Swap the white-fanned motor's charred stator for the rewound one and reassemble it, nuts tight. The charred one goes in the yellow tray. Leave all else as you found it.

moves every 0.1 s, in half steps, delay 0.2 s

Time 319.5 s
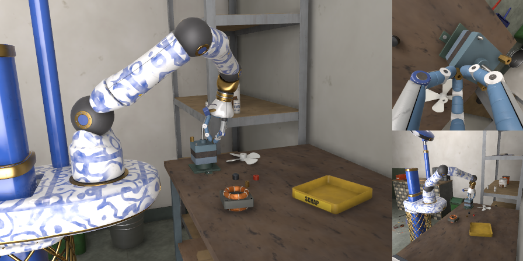C513 R511578554476596515449474582008t500489646i511507647m489506647e499495472

R498500500529390484500
R498500500529392484500t500510496m515493492
R498500500526398486500
R498496500518434490500
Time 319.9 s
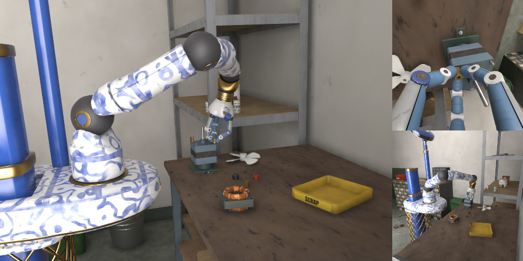C513 R511577554475596515405473514008t500489646i510507646m488506647e503504468

R500494500e505514495
hold
R500496500
hold
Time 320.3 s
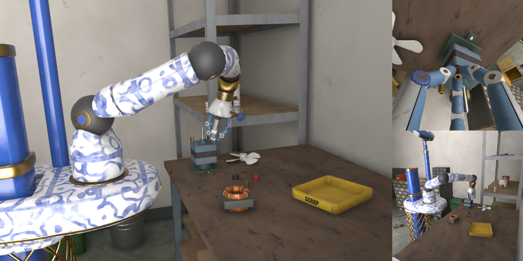C513 R511577554476596515405480474008t500488647i510505646m489506647e504507467

hold
R498488502
R498472500
R498450500
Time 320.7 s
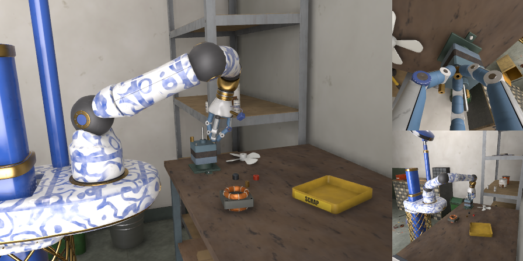C513 R512576554475596515405480475008t500488647i511505646m490506647e504507467

R502436498498504502500
R511440495492526501500
R522456491484552502500
R532486486478576501500t500512494i487492492m513492492e480464509
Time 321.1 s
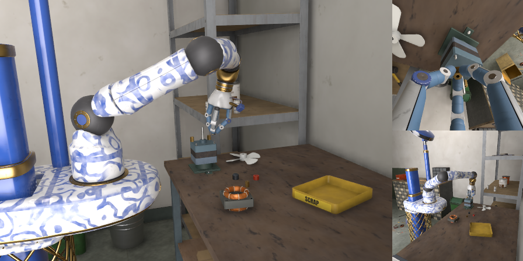C513 R512565554475596515405479478008t500488647i511505646m490506647e501500467

R539514483476590501500
R541528482476598501500
R541530480476600499500
R541532482478600497500e487476520
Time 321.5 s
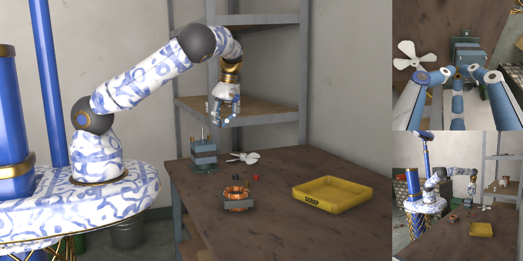C513 R519564551482598511409479537008t500488647i511505646m490506647e497493470

R541532482480600495500e489480521
R541532482483602493500e488482525
R543532482485602492500e488484527
R541540482487602490500i486494492e494490527
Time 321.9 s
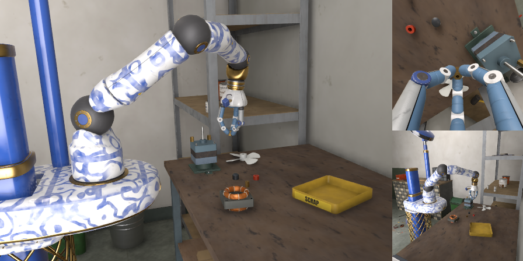C513 R528571547490599506458490590008t500488647i511504646m490506647e495489474

R539550481489598490500
R530566486493576493500
R522578491495552493500i486495492m512491492
R511580495497528495500
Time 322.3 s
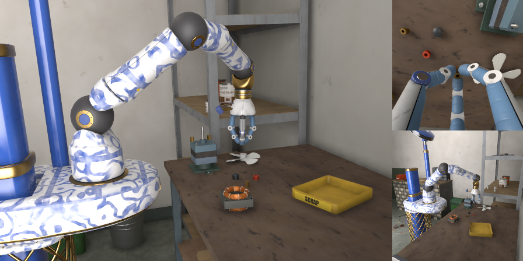C513 R537581543498600501528499596008t500488647i511504646m490506647e495489480

R502572498
R498560500
R500546500
R500530500
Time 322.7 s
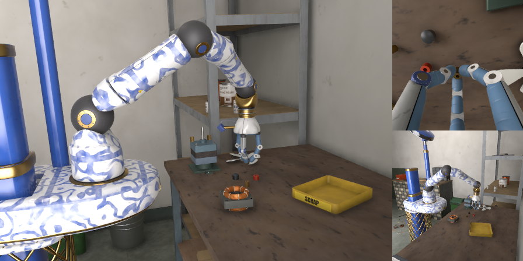C513 R539598542500600499544501590008t500489647i511505646m489506647e499495484

R500518500
R498508500
R500504500
hold
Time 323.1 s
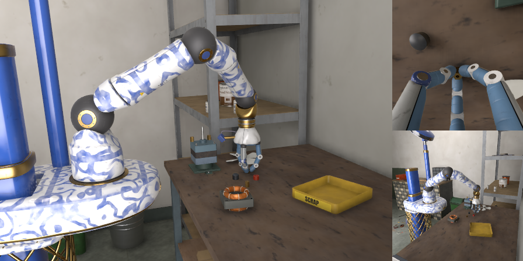C513 R539603542500600500544500590008t500489647i511505646m489506647e500497485

hold
R500502500t500508496i490496495m510493494e503506492
R500500500500502500500t500503498i496499498m504498498
Rt500499500i501500500m499500500
Rt500499500i501501500m499500500
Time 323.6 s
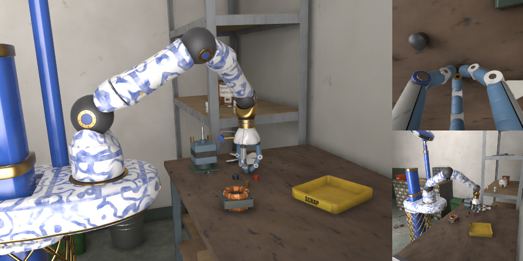C513 R539603542500600500544500590008t500489647i511505646m489506647e500497484

Rt500498500i501501500m498501500
R500498500t500498500i502501500
R500486500t500493500i505503500m495503500
R500472500i505504501
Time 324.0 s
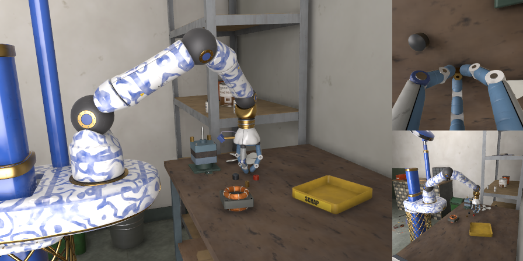C513 R539604542500600499545500589012t500486647i512506646m487507647e500497484

R500450500i503503501
R498432500500502500500m499501500
R495416503500510500500
R488410510498524502500
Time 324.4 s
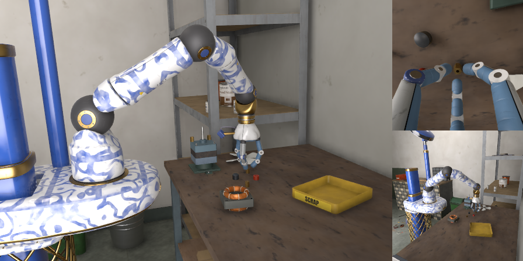C513 R539596542500600500545500589023t500480647i517510647m483509647e497492483

R476420525493556503500
R464434539490584503500e471472544
R457450546488600502500
R455462546486604500500
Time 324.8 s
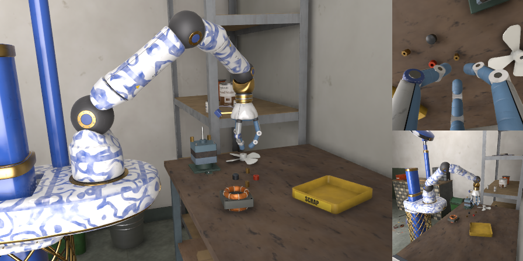C513 R535579545499600497569503573024t500480647i517510647m483510647e490484488

R455468548484604498500
R455470548482604495500
R455470546483604493500
R455470546481604491500e476502553
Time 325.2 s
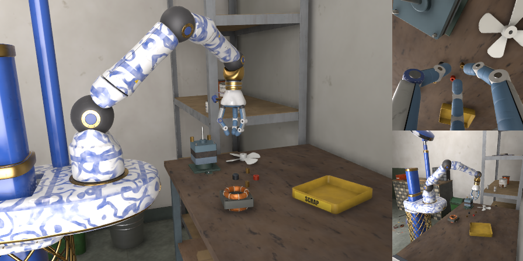C513 R525570555494599489600507505024t500480647i517510647m483510647e484481501

R455468546479602489500e478506551
R457470546478602487500
R455478546478602485500
R457492544478596485500
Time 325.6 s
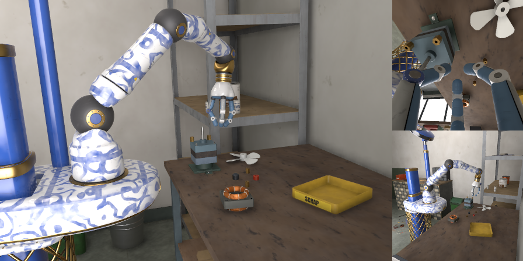C513 R516564565489598481576496435024t500480647i517510647m483510647e479482512

R472524528484566488500
R486556514491532493500
R495560503
R500546500500502500500
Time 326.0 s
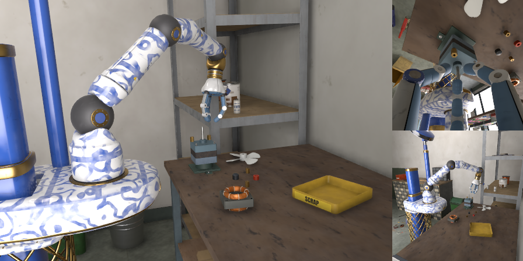C513 R508565572485596475528480406024t500480647i517510647m483510647e476486521

R500524500
hold
hold
hold
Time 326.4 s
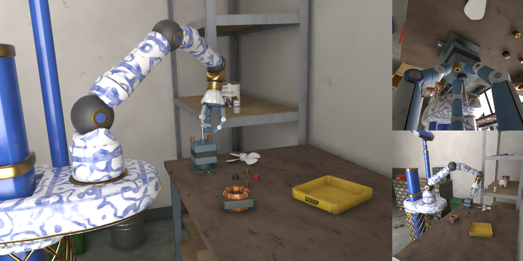C513 R508574573485596475526479406024t500480647i517510647m483510647e477488522

hold
R498506498
R499512496500502500500
R499516494
R497518495500502500500
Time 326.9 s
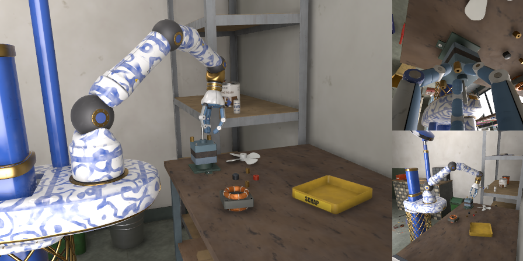C513 R508575572485596475526479406024t500480647i517510647m483510647e477487522

R497516495
R497514495
hold
R500502498
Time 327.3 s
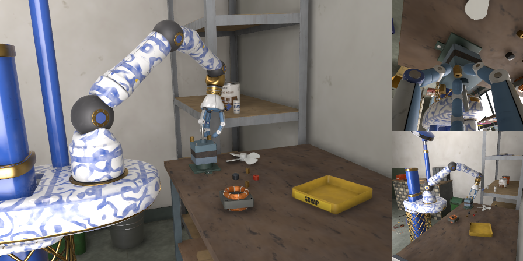C513 R507578571485596475524479405024t500480647i517510647m483510647e478488522

hold
R500500500
Rt500504500i497498500m504498500
Rt500506500i495497500m505497500
Rm505497500
R500500500500498500500t500506499i495497499m506497499
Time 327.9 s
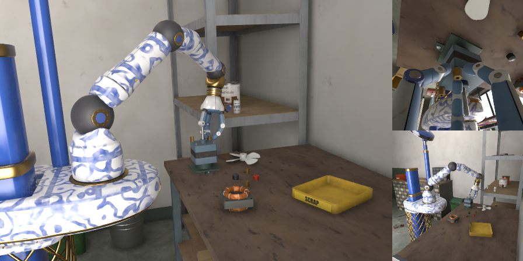C513 R507579571485596475524479405021t500482647i516509647m484509647e478488522

Rt500506499i495497499m506497499
Rt500506500i495497500m501500499
R500500500502492502500t500503498i497498498m505497497
R500500498508454513500t500508495i490494493m513493492e516504488
